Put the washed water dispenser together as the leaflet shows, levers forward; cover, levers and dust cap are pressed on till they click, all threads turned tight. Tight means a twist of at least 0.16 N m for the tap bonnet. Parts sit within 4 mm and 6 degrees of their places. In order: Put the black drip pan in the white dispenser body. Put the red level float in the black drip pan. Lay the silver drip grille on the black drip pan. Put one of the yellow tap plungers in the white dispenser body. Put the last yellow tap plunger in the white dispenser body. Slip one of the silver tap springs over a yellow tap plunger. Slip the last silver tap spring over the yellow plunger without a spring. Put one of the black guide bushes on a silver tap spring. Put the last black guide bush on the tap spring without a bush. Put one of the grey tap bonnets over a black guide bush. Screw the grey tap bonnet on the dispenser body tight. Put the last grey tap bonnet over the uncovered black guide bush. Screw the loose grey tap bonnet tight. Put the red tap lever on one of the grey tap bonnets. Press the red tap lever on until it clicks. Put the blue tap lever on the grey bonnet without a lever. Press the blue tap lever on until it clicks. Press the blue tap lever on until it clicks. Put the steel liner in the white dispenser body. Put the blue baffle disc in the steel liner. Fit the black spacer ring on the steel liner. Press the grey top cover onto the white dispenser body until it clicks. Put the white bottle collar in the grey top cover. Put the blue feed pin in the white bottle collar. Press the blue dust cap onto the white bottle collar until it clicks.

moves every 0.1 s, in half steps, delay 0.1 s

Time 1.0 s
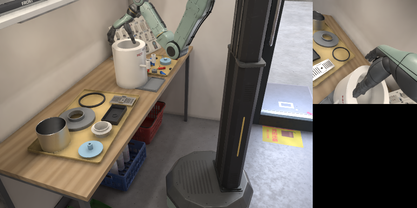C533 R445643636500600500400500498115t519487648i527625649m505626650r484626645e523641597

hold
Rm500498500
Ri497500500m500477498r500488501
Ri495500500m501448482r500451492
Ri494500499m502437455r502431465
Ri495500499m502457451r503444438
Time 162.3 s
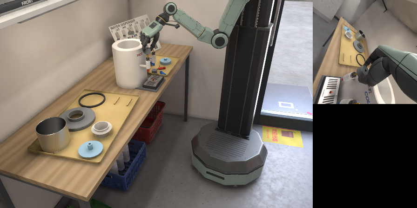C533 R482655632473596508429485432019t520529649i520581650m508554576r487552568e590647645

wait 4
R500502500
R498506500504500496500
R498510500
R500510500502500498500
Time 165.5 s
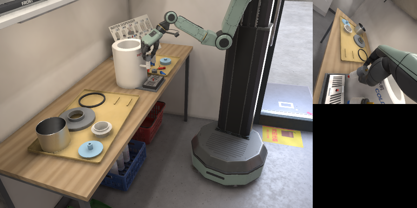C533 R482666632476596512422488439019t519529649i520581650m508554576r487552568e595648643

R498506500502550500500
R498506500500554500500t504515497i502487497
R500506500500552500500
R500506500502550500500
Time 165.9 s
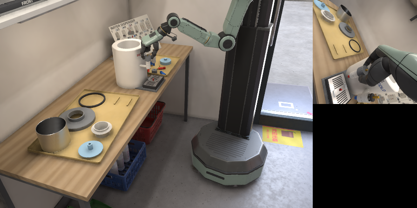C533 R482666632482596520405488472019t518529649i520581650m508554576r487552568e598649640

R500506498502544500500
R500506498500534500500
R500506500500520500500
hold
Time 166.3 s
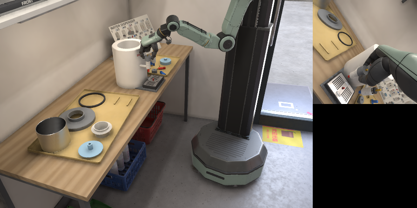C533 R482666632489596525401487506019t519530649i520581650m508554576r487552568e596648637

hold
Rt501508499i501493499m500500501r500500501
Rt500499500i500501500m500500502r500499502
Rt500495500i501505500m500500503r500499503
R502506500500500498500t495496500i506503500m500500503
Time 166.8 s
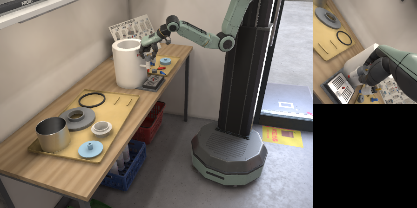C533 R482666632489596525401487507020t518529649i520582650m508554577r487551569e595648636

Rt487501500i513498500m500500503r500500502
Rt481507500i518492500r500500502
Rt483511499i515490499m500500502r500500502
Rt492510499i507491499
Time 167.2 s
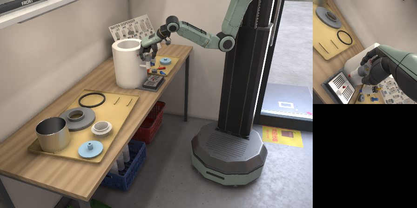C533 R482667632490596525401488507018t501530649i538580650m508554581r487551572e595648636

Rt502510500i499491499m500500502r500500501
Rt507510501i494491499
Rt509506501r500500501
Ri495494498
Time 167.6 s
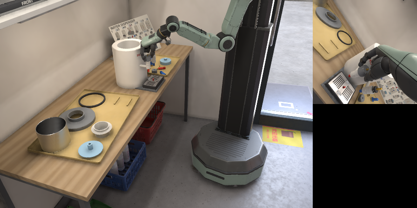C533 R482667632490596525401488507006t498538649i540572650m508554583r487551573e595648636

Rt509505500i494495498m500500501
Rt510504500i493495498
Rt511503499i492496498r500499501
R500500502t512503499i491496498
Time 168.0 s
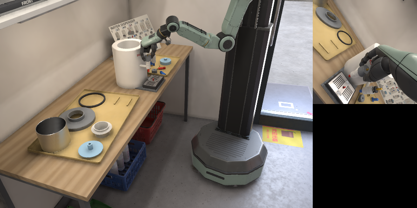C533 R482667632490596525401488507008t502537649i536575651m508554584r487551574e595648636

Rt513504498i490495497r500500501
Rt513505498i491493497
Rt512506498i493492497
Rt507498500i496500499
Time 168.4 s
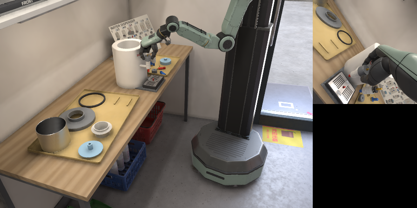C533 R482667632491596525401489507017t513532648i524582650m508554584r487550575e595648636

Rt504496501i498502500
Rt502494501i499503500
Rt498496500i503502500
Rt490500500i510500500
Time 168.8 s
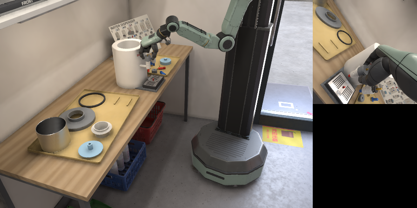C533 R482667632490596525401488507022t518528649i520584650m508554584r487550575e595648636

Rt483506500i517495500
Rt481510500i517490500
Rt488511499i510490499
Rt498510499i502491499
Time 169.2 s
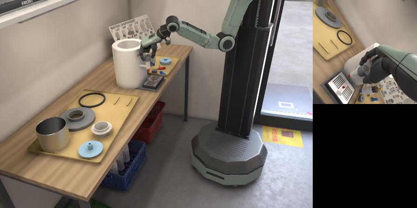C533 R482667632490596525401488507014t498532649i540578650m508554584r487550575e595648636

Rt506510500i496491498
Rt508509500i494491498
Rt508505501i494493499
Rt509504501i494494499
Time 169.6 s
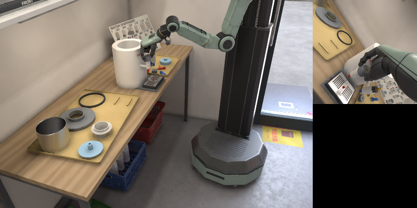C533 R482667632490596525401488507004t499540649i540573650m508554584r487550575e595648636

Rt510503500i493495498
Rt511503499i492495497
Rt512503499i491495497
R500500500t513503499i491495498
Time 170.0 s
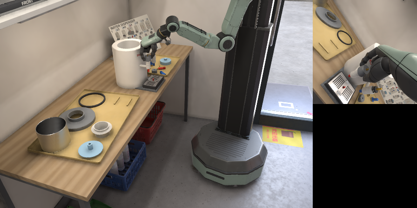C533 R482667632490596525401488507010t504536649i534578651m508554584r487550575e595648636

Rt513504499i491494498
Rt513505499i492492498
Rt511506498
Rt506497500i497500499
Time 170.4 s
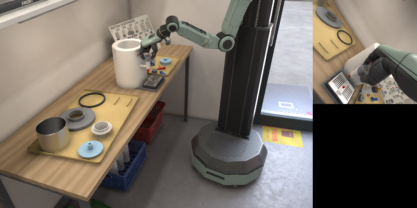C533 R482667632491596525401489507017t514532649i522582651m508554584r487550575e595648636

Rt503494500i499503499
Rt501495500i500504499
Rt494497500i507502500
Rt485503500i514497500
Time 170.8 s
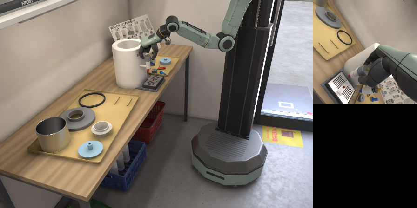C533 R482667632490596525401488507024t518526649i521585650m508554584r487550575e595648636

Rt481509500i518491500
Rt484511500i514490500
Rt494510500i505491500
Rt504510500i498491499
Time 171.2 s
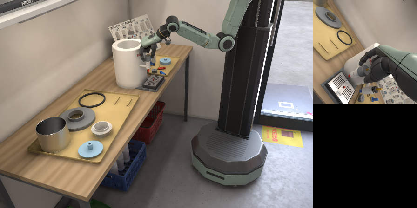C533 R482667632490596525401488507012t496534649i542576650m508554584r487550575e595648636

Rt508510500i494490498
Rt509506501i495493498
R500500500i494494498
Rt509504500i493495498
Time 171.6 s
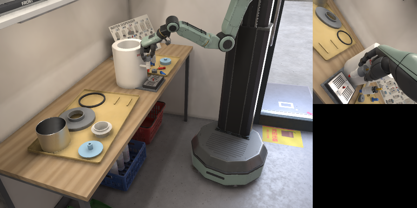C533 R482667632490596525401488507006t499539649i540573650m508554584r487550575e595648636

Rt511503500i493495498
Rt513503499i492495497
Rt513503499i491495497
Rt513504498i490494497
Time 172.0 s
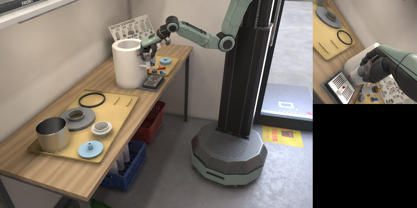C533 R482668632490596525401488507012t506535649i533578651m508554584r487550575e595648636

Rt513505499i491493498
Rt512506499i494492498
Rt506498500i496500499
Rt504495500i499502499
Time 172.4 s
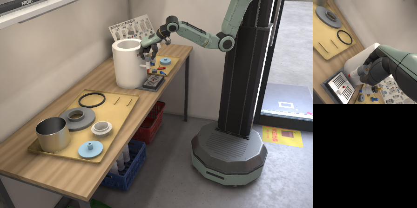C533 R482667632491596525401489507017t516531649i521582651m508554584r487550575e595648636

Rt502494500i499503500
Rt497496500i504502500
Rt488501500i511499500
Rt482507500i518494500
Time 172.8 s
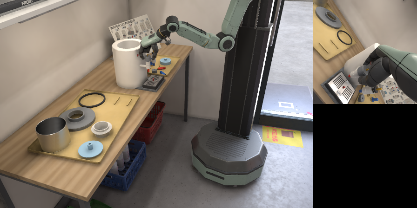C533 R482667632490596525401488507025t516525649i523585650m508554584r487550575e595648636

Rt483511499i517490500
Rt490511499i509490499
Rt500510500i500491499
Rt506510501i494491499
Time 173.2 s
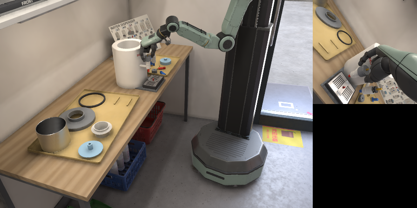C533 R482667632490596525401488507008t496537648i542574650m508554584r487550575e595648636

Rt508509500i494491498
Rt509505500i495493498
Ri494494498
Rt510503500i493495498
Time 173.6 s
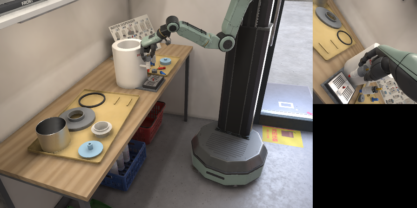C533 R482667632490596525401488507006t500539649i539573650m508554584r487550575e595648636

Rt511503500i492496498
Rt513503499i491496497
Rt513504498i490495497
Rt514505498i491493497
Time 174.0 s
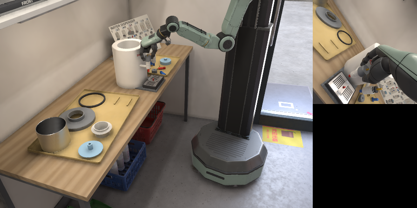C533 R482668632490596525401488507014t507534649i531580651m508554584r487550575e595648636

R500500500t513506499i493492498
Ri495491498
Rt505497501i497501500
Rt503494500i499503499
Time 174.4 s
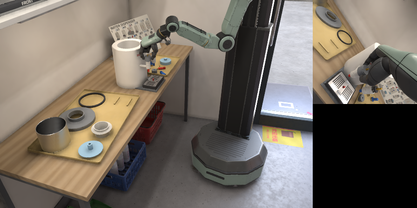C533 R482668632491596525401489507018t516531649i521583651m508554584r487550575e595648636

Rt500495500i502503499
Rt492498500i508501500
Rt484504500i516496500
Rt481510500i518491500
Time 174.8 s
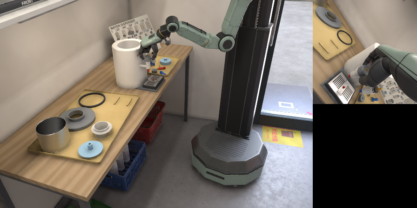C533 R482668632490596525401488507025t515526649i524586650m508554584r487550575e595648636

Rt487511499i513489500
Rt496510499i503491499
Rt504510500i496491499
Rt508509500i494491498
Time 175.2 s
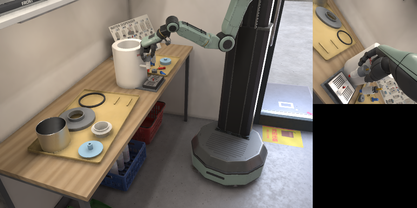C533 R482668632490596525401488507006t497538648i541573650m508554584r487550575e595648636

Rt509506501i495493499
Rt509505500i495494498
Rt509503500i494495498
Rt510503499i492496497
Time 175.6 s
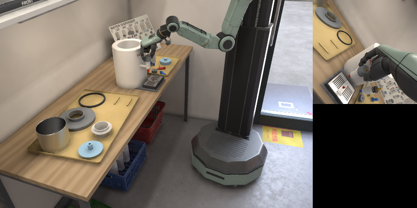C533 R482667632490596525401488507006t501538649i539574650m508554584r487550575e595648636

Rt511502499i491496498
Rt513503499i491496498
Rt514504499i491494498
Rt514506499i492493498
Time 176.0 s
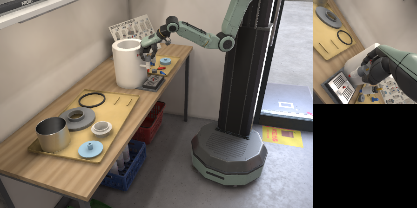C533 R482668632490596525401488507015t508533649i529580651m508554584r487550575e595648636

Rt512507499i494492498
Rt506498500i496500499
Rt504495500i498503499
Rt502495500i500504499
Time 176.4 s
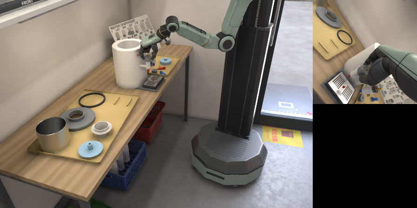C533 R482668632491596525401489507019t516530649i521583651m508554584r487550575e595648636

Rt495497500i505502500
Rt487502500i513498500
Rt481508500i518492500
Rt483511499i516490500
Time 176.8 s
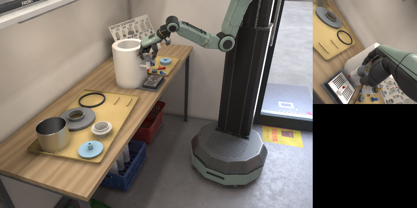C533 R482668632490596525401488507023t508527649i531584650m508554584r487550575e595648636

Rt492510499i507490499
Rt502510500i499491499
Rt507510500i494490498
Rt509506501i494493499
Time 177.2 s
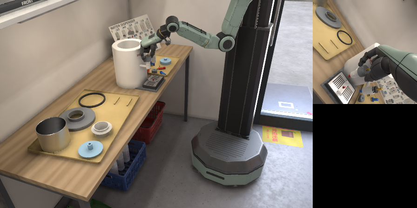C533 R482668632490596525401488507005t498538649i541572650m508554584r487550575e595648636

Ri495494499
Rt509504500i494495498
Rt510504500i493496498
Rt512503499i492496497
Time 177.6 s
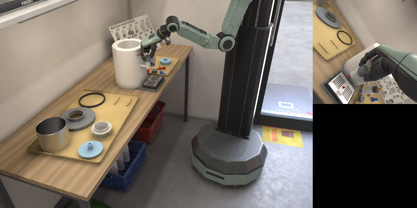C533 R482667632490596525401488507008t501537649i537574650m508554584r487550575e595648636

Rt513503499i491496498
Rt514503499i491495498
Rt513505499i491493498
R500500500t512506498i493492497
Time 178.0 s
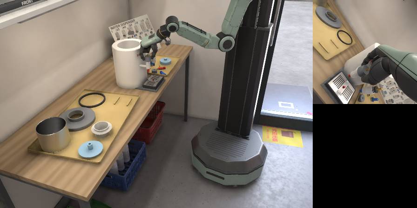C533 R482668632491596525401488507015t509533649i529580651m508554584r487550575e595648636

Rt507498500i495500499
Rt505496500i498502499
Rt502495500i499504500
Rt498496500i502503500
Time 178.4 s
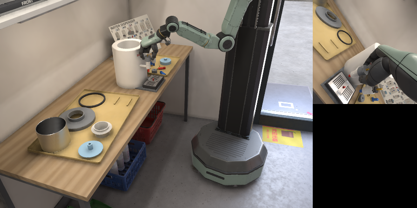C533 R482668632491596525401488507021t518528649i521583650m508554584r487550575e595648636

Rt490500500i510500500
Rt483505500i517494500
Rt482510500i518490500
Rt489511500i511490500
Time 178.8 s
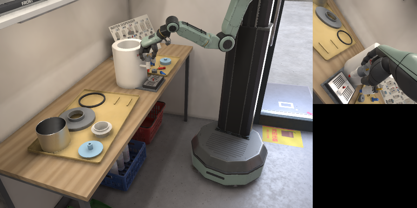C533 R482668632490596525401488507020t504529649i535582650m508554584r487550575e595648636

Rt498510500i502491499
Rt505510500i495491498
Rt508510500i494491498
Rt508506501i494494499
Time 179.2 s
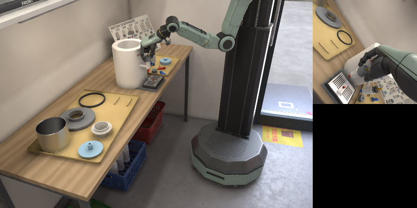C533 R482668632490596525401488507005t498539649i540572650m508554584r487550575e595648636

Rt509504500
Rt510504500i493495498
Rt511503499i492496497
Rt512503499i491496497
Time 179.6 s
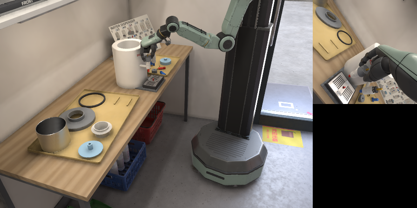C533 R482668632490596525401488507009t502536649i536575651m508554584r487550575e595648636

Rt513504498i491495497
Rt513505499i491494498
Rt512506499i492492498
Rt511507499
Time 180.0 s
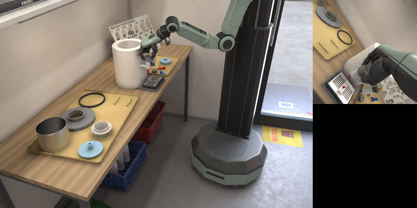C533 R482668632491596525401489507016t512532649i525581651m508554584r487550575e595648636

Rt505497500i497501499
R500500500t503494500i499503499
Rt501495500i500504500
Rt494498500i507502500
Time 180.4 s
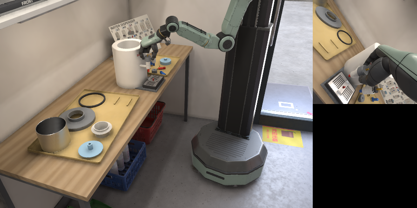C533 R482668632491596525401488507022t518527649i521584650m508554584r487550575e595648636

Rt485503500i514497500
Rt481509500i518491500
Rt485510499i515490500
Rt495510499i506491499
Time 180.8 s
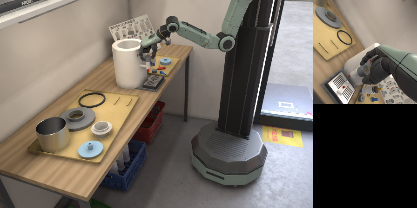C533 R482668632490596525401488507017t500531649i539580650m508554584r487550575e595648636

Rt503510500i497491499
Rt507510500i493490498
Rt508506501i494493499
Rt509505500
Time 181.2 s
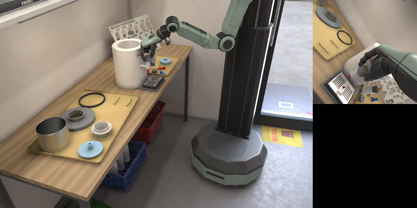C533 R482668632490596525401488507005t498539649i540573650m508554584r487550575e595648636

Rt509504500i494494498
Rt511503499i493495497
Rt512503499i491496497
Rt513503499i490495497
